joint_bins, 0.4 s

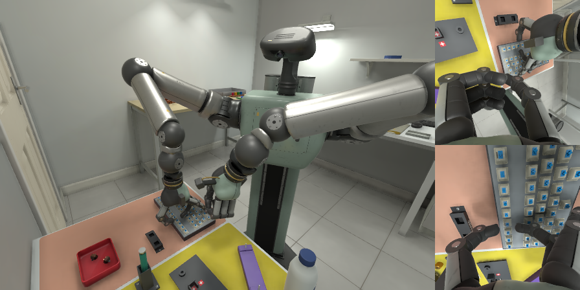R joints -43 130 30 133 -55 8 12, 390 -291 27, -1 1 -100, -85 52 2, 25, tips 0 -22 129, 23 103 129, 0 20 131, -23 103 129. L joints 120 9 -110 108 -34 23 -115, 410 -164 150, -11 -48 -87, -70 -58 41, 0, tips 0 -1 145, 23 -11 108, 0 -12 108, -23 -11 108. Torso joints 608. Base. Camera 846 9 540, -87 -30 -39, -34 94 2

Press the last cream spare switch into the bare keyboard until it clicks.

156 117 124 135 114 145 123 50 128 128 128 128 128 128 128 128 128 128 128 128 128 128 128 128 128 128 128 0 128 128 128 128 128 128 128 128 128 128 128 128 128 128 128 128
